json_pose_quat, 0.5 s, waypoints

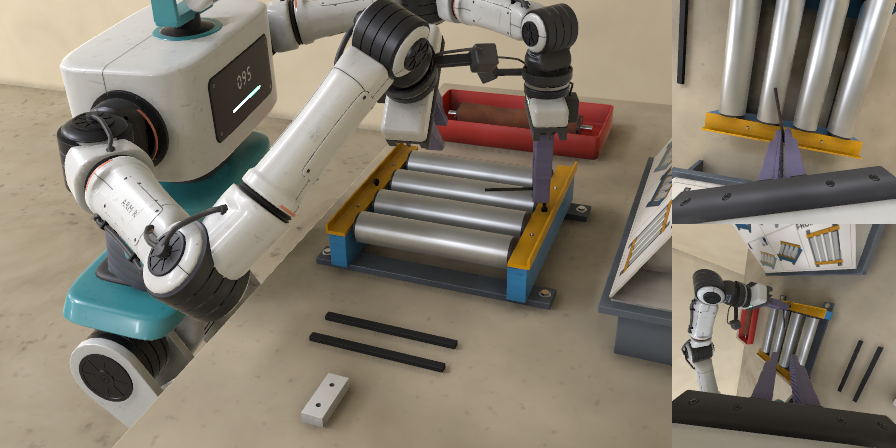R 453 -95 301, 0 71 -71, 0 -71 -71, 22. L 568 116 109, 0 0 -100, -22 97 0, 4. Base. Camera 677 -1054 755, -31 80 -51, 95 32 -8
{"right": {"position": [0.453, -0.095, 0.301], "rotation": [0.381, -0.924, -0.002, -0.001], "gripper": 0.022}, "left": {"position": [0.568, 0.116, 0.109], "rotation": [0.001, 0.112, -0.994, -0.002], "gripper": 0.004}, "base": [0.000, 0.000, 0.000]}

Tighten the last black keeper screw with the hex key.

{"right": {"position": [0.453, -0.094, 0.300], "rotation": [0.384, -0.923, 0.000, 0.001]}, "left": {"position": [0.560, 0.117, 0.145], "rotation": [0.000, 0.221, -0.975, -0.001], "gripper": 0.000}}
